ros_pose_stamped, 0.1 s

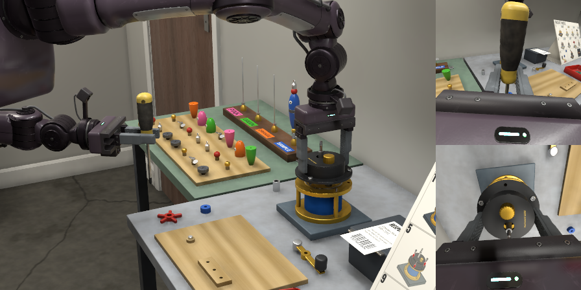R 496 -459 128, 0 0 -100, -89 45 0, 83. L 332 -138 162, 50 -87 0, -87 -50 0, 23. Base. Camera -629 -1207 693, 69 63 -36, 67 -75 -4
right_pose: {position: {x: 0.4956, y: -0.4594, z: 0.1276}, orientation: {x: 0.525, y: -0.851, z: -0.003, w: 0.000}}
right_gripper: {position: 0.0831}
left_pose: {position: {x: 0.3317, y: -0.1377, z: 0.1617}, orientation: {x: 0.611, y: -0.354, z: 0.614, w: 0.353}}
left_gripper: {position: 0.0232}
base: {forward: 0.0000, left: 0.0000, turn_left: 0.000}

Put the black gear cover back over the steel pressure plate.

right_pose: {position: {x: 0.4952, y: -0.4592, z: 0.1194}, orientation: {x: 0.525, y: -0.851, z: -0.002, w: 0.000}}
right_gripper: {position: 0.0733}
left_pose: {position: {x: 0.3316, y: -0.1373, z: 0.1617}, orientation: {x: 0.611, y: -0.353, z: 0.614, w: 0.353}}
left_gripper: {position: 0.0002}
base: {forward: 0.0001, left: -0.0001, turn_left: 0.000}
